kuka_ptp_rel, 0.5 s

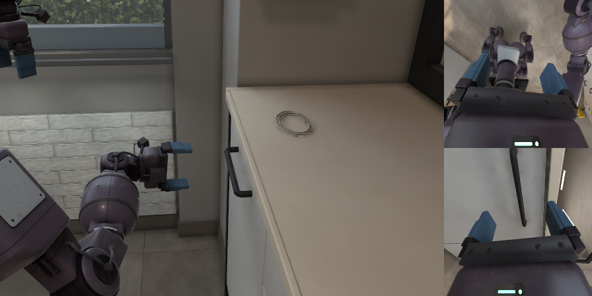R joints 40 40 -28 110 -45 -81 -9, 704 -309 800, 81 -57 -10, 8 -6 99, 94. L joints 124 41 -62 126 -73 97 -66, 458 -29 1063, 0 0 -100, 0 -100 0, 94. Torso joints 117. Camera 9 -978 1372, 69 55 -47, 63 -78 1

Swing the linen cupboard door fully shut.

END
